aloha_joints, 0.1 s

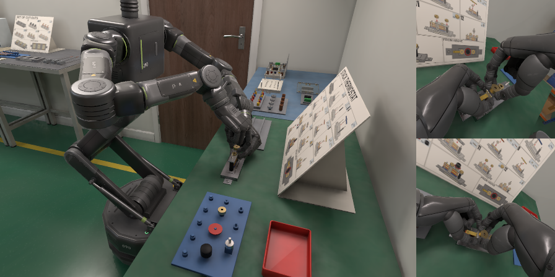R joints 77 59 -77 114 47 -78 70, 510 -269 67, -1 1 -100, 97 -22 -1, 12, tips 15 32 124, 24 57 125, 7 61 126, -10 40 60, -21 40 55. L joints 67 -1 -83 60 91 -17 41, 513 -267 34, -32 -82 -47, -93 36 0, 6, tips 15 -32 124, 15 -61 125, 7 -44 65, -10 -42 57, -21 -41 52. Torso joints 252. Base. Camera 627 -962 491, -25 83 -50, 95 30 1
[1.165, -0.025, -1.450, 1.055, 1.587, -0.293, 0.720, 0.06, 0.015, -0.032, 0.124, 0.015, -0.061, 0.125, 0.007, -0.044, 0.065, -0.010, -0.042, 0.057, -0.021, -0.041, 0.052, 1.342, 1.025, -1.346, 1.988, 0.816, -1.356, 1.228, 0.12, 0.015, 0.032, 0.124, 0.024, 0.057, 0.125, 0.007, 0.061, 0.126, -0.010, 0.040, 0.060, -0.021, 0.040, 0.055, 0.252, 0.000, 0.000, 0.000]

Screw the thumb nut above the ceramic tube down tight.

[1.164, -0.026, -1.448, 1.052, 1.590, -0.295, 0.714, 0.00, 0.015, -0.040, 0.123, 0.016, -0.056, 0.124, 0.007, -0.044, 0.065, -0.010, -0.043, 0.057, -0.021, -0.041, 0.052, 1.336, 0.929, -1.334, 1.970, 0.747, -1.605, 1.525, 0.00, 0.015, 0.033, 0.124, 0.024, 0.056, 0.125, 0.007, 0.060, 0.126, -0.010, 0.040, 0.061, -0.021, 0.039, 0.056, 0.252, 0.000, 0.000, 0.000]
